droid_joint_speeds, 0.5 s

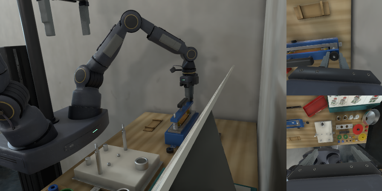R joints -36 5 -8 75 -18 108 23, 360 -182 478, 0 0 -100, 0 -100 0, 110. L joints -2 40 -41 80 9 58 135, 500 428 136, 0 0 -100, 21 98 0, 29. Torso joints 550. Base. Camera 764 -595 445, -44 86 -26, 90 44 -7

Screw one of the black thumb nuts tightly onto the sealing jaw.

[0.00, 0.00, 0.00, 0.00, 0.00, 0.00, 0.00, 0.00, 0.30, -0.12, 0.52, 0.00, -0.43, -0.01, -1.74, 0.83, 0.001, 0.000, 0.000, 0.000]
